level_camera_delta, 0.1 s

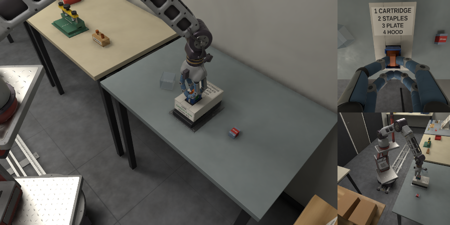R 90 687 713, 0 100 2, 70 1 -71, 7, tips 19 -13 146, 18 10 146, -18 6 146, -18 -6 145. Base. Camera 829, 0 75 66, 100 0 0

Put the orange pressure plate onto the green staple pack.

R500500500500500500501t500500500i500501500m500500500r500500500 B500500500
